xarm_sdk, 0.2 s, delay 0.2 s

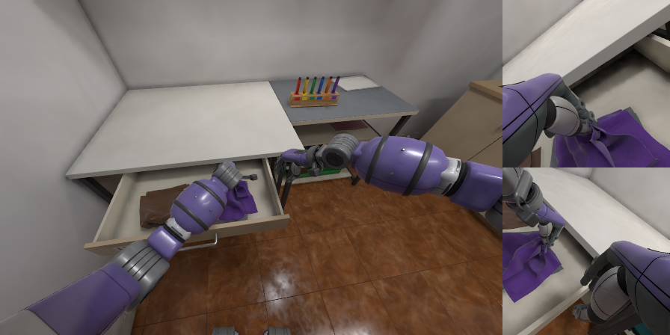R 535 -119 858, -2 15 -99, 79 60 7, 32, tips 15 24 125, 21 70 125, 4 70 125, -13 71 121. L 582 83 760, 8 2 -100, -97 -23 -8, 0, tips 15 -46 125, 25 -48 125, 6 -46 125, -10 -43 56. Base. Head 0 49. Camera 158 0 1329, 66 0 -75, 0 -100 0
right.set_servo_cartesian([534.7, -118.6, 857.5, 175.9, -7.5, 127.8])
right.set_gripper_position(280)
right.move_thumb(14.8, 23.7, 124.6)
right.move_index(20.8, 70.2, 125.3)
right.move_middle(3.9, 70.5, 125.3)
right.move_ring(-12.5, 70.7, 121.4)
left.set_servo_cartesian([581.5, 83.0, 760.2, -175.3, 0.0, -76.8])
left.set_gripper_position(0)
left.move_thumb(14.7, -46.0, 124.6)
left.move_index(24.6, -48.0, 125.0)
left.move_middle(5.9, -46.2, 124.9)
left.move_ring(-10.0, -43.0, 55.9)
base.move(0.0, 0.0, 0.0)
head.move(0.1, 48.7)

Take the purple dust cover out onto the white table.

right.set_servo_cartesian([537.3, -114.3, 855.9, 176.0, -7.3, 127.0])
right.set_gripper_position(312)
right.move_thumb(14.8, 21.7, 124.6)
right.move_index(20.8, 72.2, 125.3)
right.move_middle(3.9, 72.5, 125.3)
right.move_ring(-12.5, 72.7, 121.4)
left.set_servo_cartesian([579.1, 85.5, 763.8, -175.3, 0.0, -78.5])
left.move_thumb(21.6, -91.7, 94.5)
left.move_index(14.9, -25.4, 112.8)
left.move_middle(3.1, -25.1, 109.5)
left.move_ring(-10.0, -43.2, 56.0)
base.move(0.1, 0.0, 0.0)
